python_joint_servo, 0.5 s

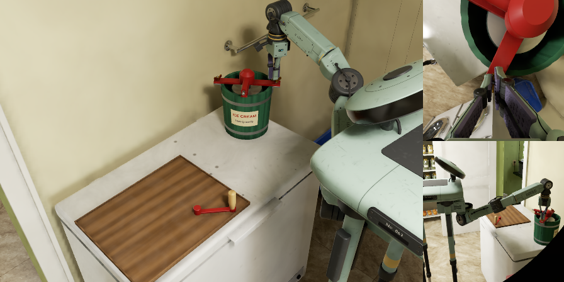R joints 53 120 -87 50 -67 111 -66, 775 -246 252, 0 1 -100, 93 -36 -1, 3. Torso joints 613. Base. Camera -250 749 1067, 65 -44 -62, -59 -81 -4
arm.servo_j([0.924, 2.087, -1.523, 0.875, -1.171, 1.929, -1.160])
arm.gripper.move(0.003)
torso.move(0.613)
base.move(0.000, 0.000, 0.000)

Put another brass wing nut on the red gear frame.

arm.servo_j([0.910, 2.122, -1.622, 0.835, -1.105, 1.881, -0.076])
arm.gripper.move(0.000)
